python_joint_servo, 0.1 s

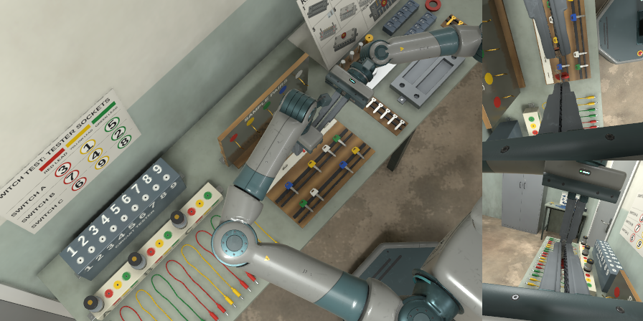R joints 69 45 -69 108 -38 39 112, 564 4 356, -7 99 -13, 99 8 8, 6. L joints 101 25 -83 102 102 -99 -13, 568 77 325, 0 0 -100, -100 1 0, 1. Torso joints 748. Base. Camera 185 508 1813, 30 -19 -94, -71 -70 -8
right.servo_j([1.210, 0.781, -1.201, 1.880, -0.657, 0.676, 1.950])
right.gripper.move(0.006)
left.servo_j([1.766, 0.444, -1.451, 1.776, 1.787, -1.734, -0.219])
left.gripper.move(0.001)
torso.move(0.748)
base.move(0.000, 0.000, 0.000)

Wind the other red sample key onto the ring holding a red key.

right.servo_j([1.166, 0.744, -1.189, 1.929, -0.631, 0.503, 1.994])
right.gripper.move(0.000)
left.servo_j([1.766, 0.444, -1.451, 1.774, 1.786, -1.734, -0.221])
left.gripper.move(0.000)
